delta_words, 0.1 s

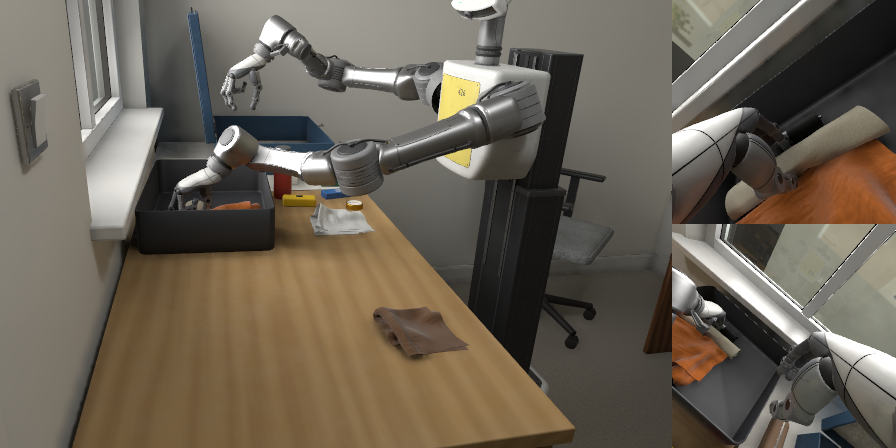R -259 269 1621, 0 100 0, -94 0 -33, 39, tips 14 23 134, 26 78 135, 7 78 135, -11 43 71. L -347 518 1323, -4 100 -1, 96 5 26, 31, tips 14 -26 135, 26 -73 136, 7 -73 136, -11 -44 69. Base. Camera 551, 2 36 93, 100 -5 0

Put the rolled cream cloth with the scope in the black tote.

R open 1t500500500i500500500m500500500r500500499 L right 1 up 1 open 1t500499499i500496499m500497499r500501502
